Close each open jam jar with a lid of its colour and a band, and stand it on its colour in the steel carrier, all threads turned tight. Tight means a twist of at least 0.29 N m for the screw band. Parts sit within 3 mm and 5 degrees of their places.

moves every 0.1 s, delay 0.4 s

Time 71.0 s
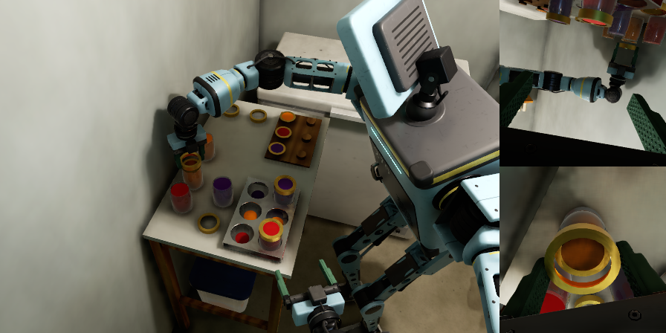C548 R454738467500600500588500548069e518677510 L532717362475520595403500474100e616681288

hold
R499501500
hold
hold
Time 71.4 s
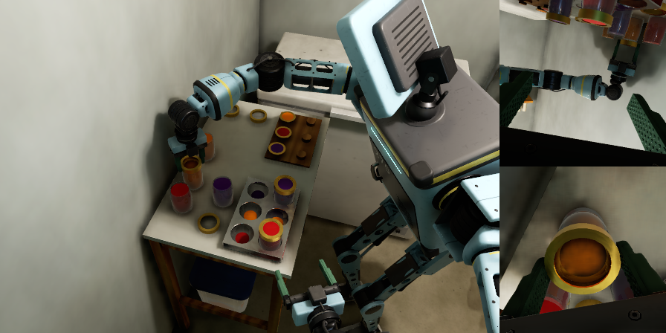C548 R454741467500600500588500548069e518679509 L532717362475520595403500474100e616681288

R500503500500511500500
R500505500500524500500
R500504500500539500500e500498498
R501503499499550500500
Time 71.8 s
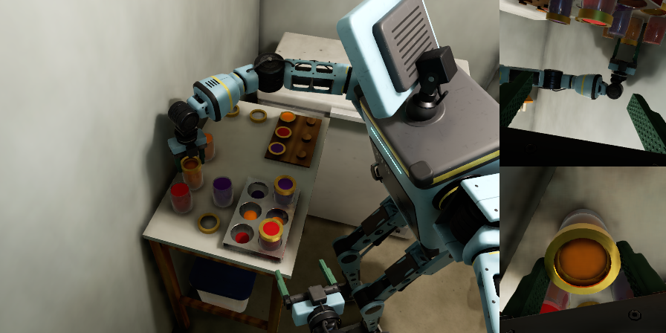C548 R454742467500600500588500548069e517679509 L532717362475520595403500474100e616681288

R501503499499555500500
R500503499499557501500
R500503500499556501500e500499501
R500503500499556501500
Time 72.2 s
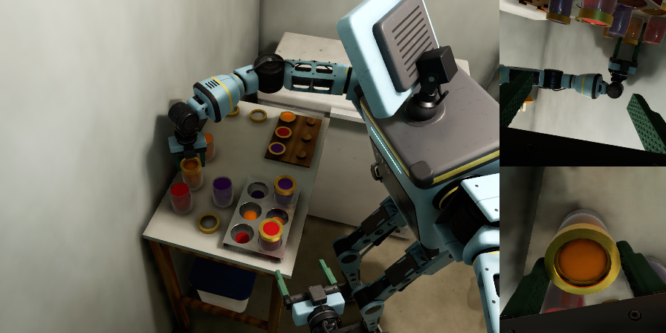C548 R454743467500600500599500517069e517679509 L533717362475520595403500474100e616681288

R500503500499557501500
R500503500500556501500e500500501
R500503500500557501500
R500503500500556501500e500498500
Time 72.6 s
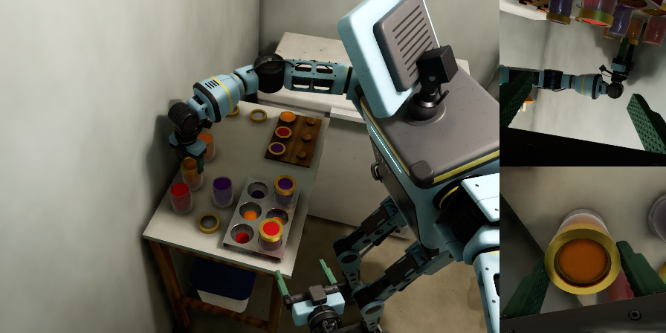C548 R454743467500600500579500438069e517679509 L533717362475520595403500474100e616681288

R500503500499556501500
R500503500499556501500
R500502500500557501500e500498500
R500502500500556501500
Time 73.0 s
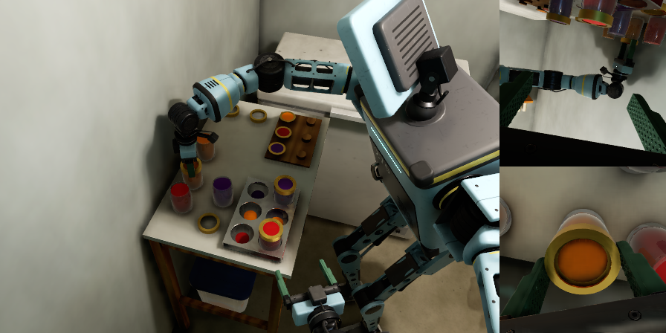C548 R454743467500600500506500400069e517679508 L533717362475520595403500474100e616681288

R500502500500556501500
R500502500500557501500e500498501
R500502500500557501500
R500501500500552501500e500496500
